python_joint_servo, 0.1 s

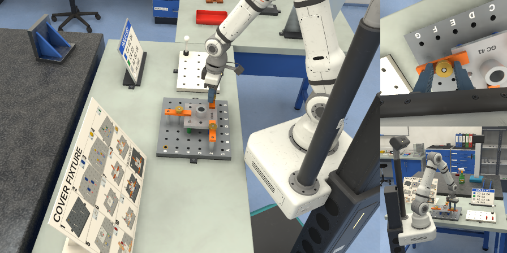R joints -31 21 130 0 30 -17, 395 206 947, 0 0 -100, -74 67 0, 35. Torso joints 543. Base. Camera -497 773 1816, 63 -34 -70, -44 -90 4
arm.servo_j([-0.549, 0.365, 2.261, 0.004, 0.516, -0.293])
arm.gripper.move(0.035)
torso.move(0.543)
base.move(0.000, 0.000, 0.000)

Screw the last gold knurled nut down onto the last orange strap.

arm.servo_j([-0.550, 0.365, 2.261, 0.002, 0.517, -0.824])
